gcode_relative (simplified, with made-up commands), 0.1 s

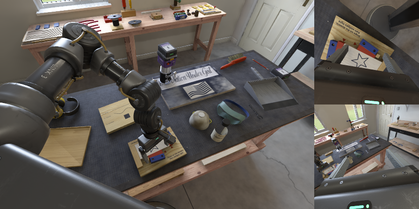R 209 -483 500, 94 19 -29, 22 -97 7, 110. L 357 114 64, -13 -20 -97, -89 46 2, 103. Base. Head 20 50. Camera 122 26 669, 60 22 -77, 34 -94 0

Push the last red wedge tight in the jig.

T2 G91 G1 X5.8 Y-1.6 Z0.0 A0.8 B-0.4 C3.9 S102.7
